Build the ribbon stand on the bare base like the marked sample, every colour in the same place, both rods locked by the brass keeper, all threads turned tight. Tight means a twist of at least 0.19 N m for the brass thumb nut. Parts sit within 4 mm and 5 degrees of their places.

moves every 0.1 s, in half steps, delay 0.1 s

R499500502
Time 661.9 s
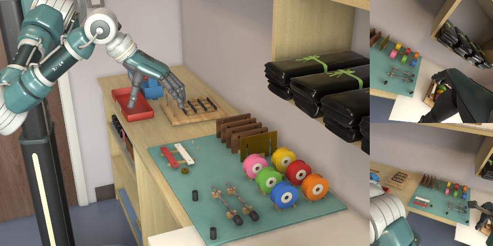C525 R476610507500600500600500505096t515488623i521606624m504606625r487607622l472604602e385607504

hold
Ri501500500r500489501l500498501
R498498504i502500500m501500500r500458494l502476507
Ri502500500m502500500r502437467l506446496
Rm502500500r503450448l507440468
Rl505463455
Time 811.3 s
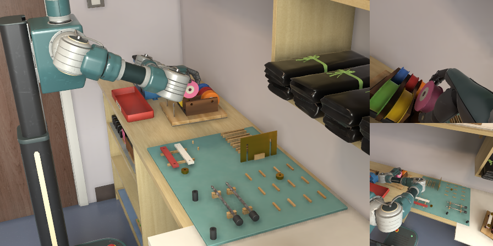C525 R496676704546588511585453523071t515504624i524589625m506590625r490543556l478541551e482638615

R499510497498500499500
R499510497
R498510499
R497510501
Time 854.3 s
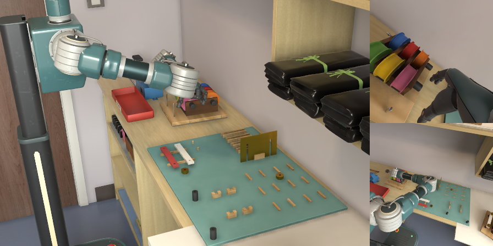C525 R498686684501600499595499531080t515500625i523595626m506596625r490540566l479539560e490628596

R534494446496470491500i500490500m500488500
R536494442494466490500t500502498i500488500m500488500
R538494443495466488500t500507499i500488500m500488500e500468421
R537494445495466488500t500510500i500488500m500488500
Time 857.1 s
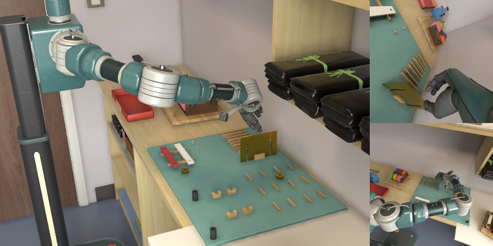C525 R553678605547587516469499595018t515530624i524563625m506563625r490541566l479539560e475609535

R498504499498498499500
hold
hold
R499512502496500498500
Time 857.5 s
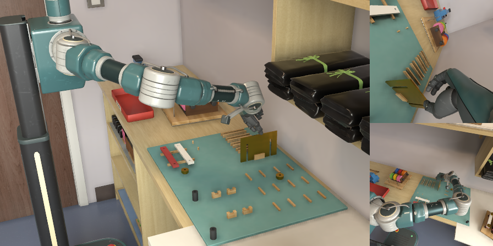C525 R554680605547587516467500595018t515530624i524563625m506563625r490541566l479539560e476610536

R501524503
R501526503496500498500
R499520502
R496512503
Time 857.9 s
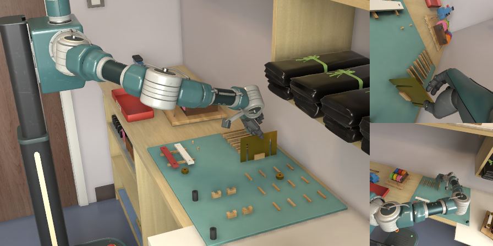C525 R554684605548587514467503594018t515530624i524563625m506563625r490541566l479539560e477611537

hold
hold
Rt500502500i500497500m500497500
Rt500504500i500495500m500495500
Rt500504500i500495500m500495500
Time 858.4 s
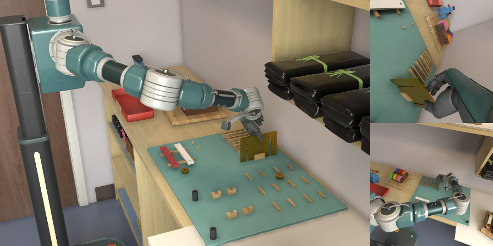C525 R554686605548587514467503594015t515531624i524562625m506562625r490541566l479539560e477612538

Rt500504500i500495500m500495500
Rt500504500i500495500m500495500
Rt500504500i500494500m500495500
Rt500504500i500494500m500494500
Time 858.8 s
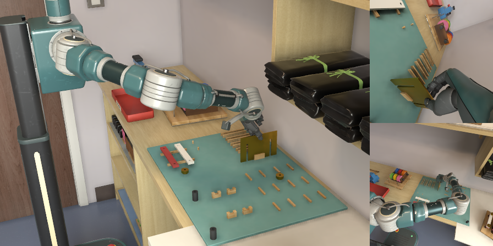C525 R554686605548587514467503594004t515536624i524555626m506555626r490541566l479539560e477612538

Rt500501500i500497500m500498500
Rt500508497i499496498m500497498r500500499l500500499
Rt502517493i498493496m499494495r500500497l501500497
Rt502523490i497490495m499491494
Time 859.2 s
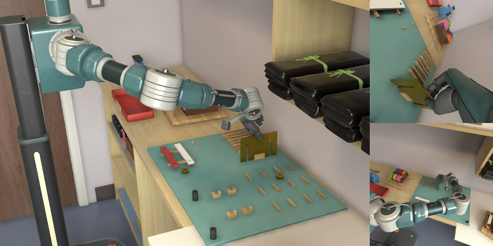C525 R554686605548586514467503594001t515537625i524552626m506553626r490541566l478539560e477612537

Rt502521491r500500497l501501497
Rm499490495r500500497l501500498
Ri497489495l500500498
Rr500500497l500500498
hold
Rr500500497l500501498
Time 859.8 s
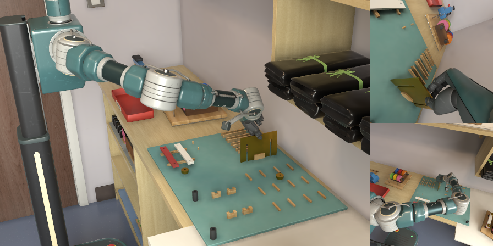C525 R554686605548587514467503594000t515539623i522553625m505553625r491540560l479540554e477612538

R497494501
hold
Rr499501498l500501498
hold
hold
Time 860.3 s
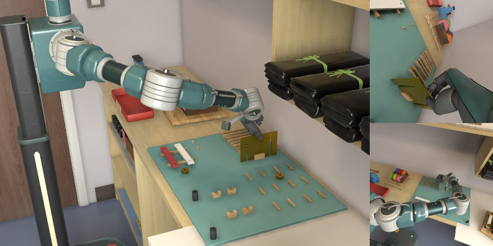C525 R554686605548587514467503594000t515539623i522553625m505553625r490541558l479541552e477612537

R496472503r500502499
R496448503
R496426503
R490412506e495462488
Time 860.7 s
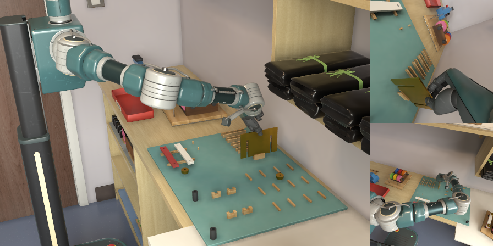C525 R554681605548586514467503594000t515539623i522553625m505553625r490543556l478542551e476610536

R484412523e500462496
R476426548e505468503
R466456575500502500500e511478514
R459480594e520484526
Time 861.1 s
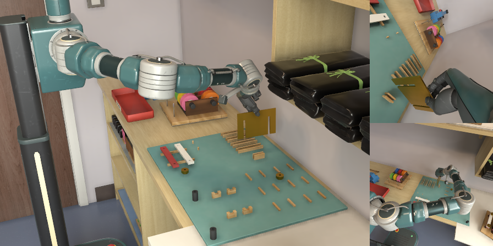C525 R552665609548586514467502594000t515539623i522553625m505552625r490543556l478542551e475602535

R456490601e527482536
R456492601500502500500e528480541
R454492600e530482547
R453492602e531478554
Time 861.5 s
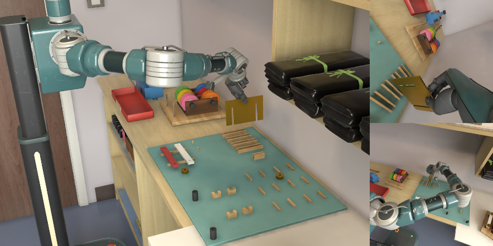C525 R544661629548587514468502595000t515539623i522553625m505552625r490543556l478542551e480598542

R453494602t501519492e530472560
R454494600500502500500e529472566
R456492601e527468574
R456492601e525468582
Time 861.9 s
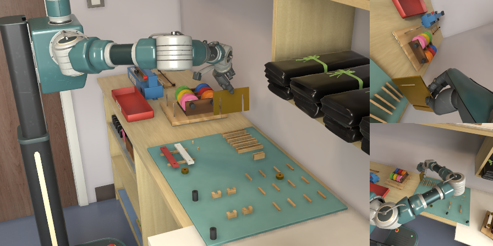C525 R534660654548587513469502595000t515539623i522553625m505552625r490543556l478542551e487591555

R454494600502502501500e521470587
R454494600e515470590
R454494600
R456492601501502498500
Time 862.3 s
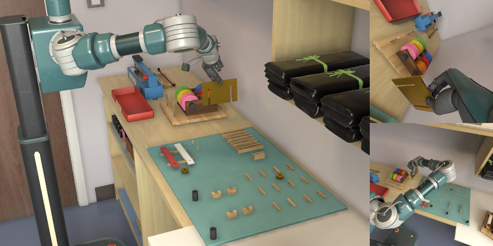C525 R525660676547587514470501595000t515539623i522553625m505552625r490543556l478542551e491584574

R456492601
R454494600e499498596
R454494600
R453492602e495528585
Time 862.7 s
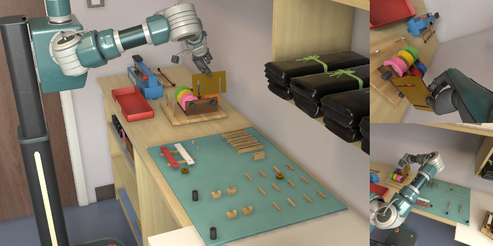C525 R516659698548587513471501596000t515539623i522553625m505552625r490543556l478542551e492581595

R455492603503502499500
R456494601
R456494601
R455498598e474540588
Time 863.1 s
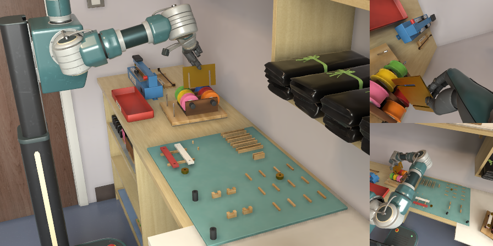C525 R506658720548587514472501596000t515539623i522553625m505552625r490543556l478542551e489586614

R463516582e479568568
R472538560e483582552
R485544530
R494538508503502499500
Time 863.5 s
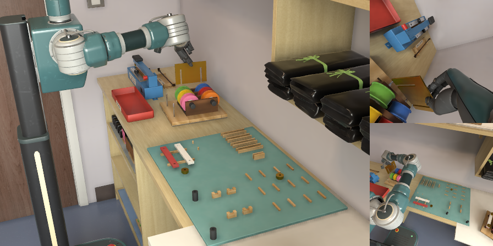C525 R499662738548587513472501596000t515539623i522553625m505552625r490543556l478542551e484598629

R499520497e501540498
R497504496500500500500t500519492i498488495e502534496
Re500510500
hold
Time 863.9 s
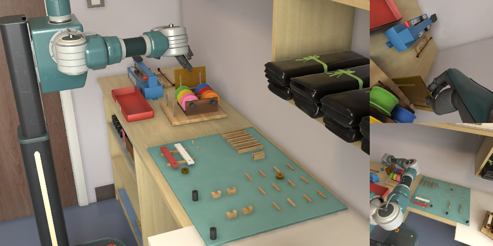C525 R498668739548587513472500596000t515539623i522553625m505552625r490543556l478542551e483606630

hold
hold
hold
R499498497
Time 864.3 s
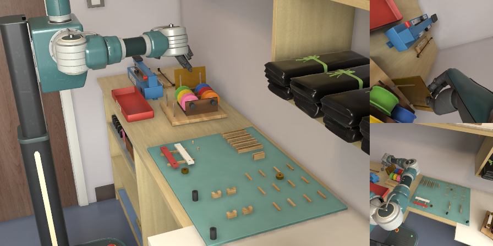C525 R498668739548587513472501596000t514539623i523553625m505552625r490543556l478542551e483606630

R497500496
hold
hold
hold
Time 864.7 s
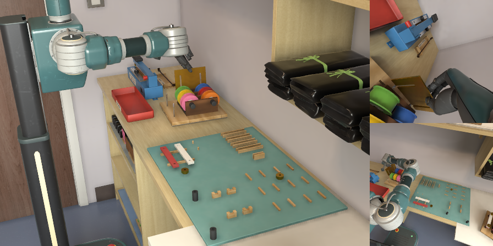C525 R498668739548587513472501596000t514539623i523553625m505552625r490543556l478542551e484606630

R499496497502498501500
R499496497504494502500e505518487
R498498495506492501500e507526486
R498500495506492501500
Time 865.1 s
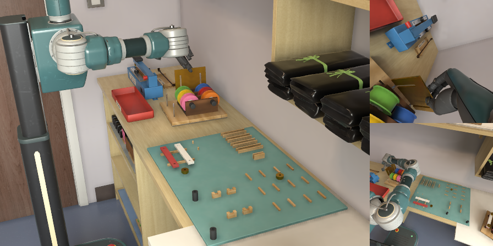C525 R498668739547587515470499595000t514539623i523553625m505552625r490543556l478542551e484608629

R497500496504494502500e502526492
R496502498e498530495
R496508498500498500500
R498508499
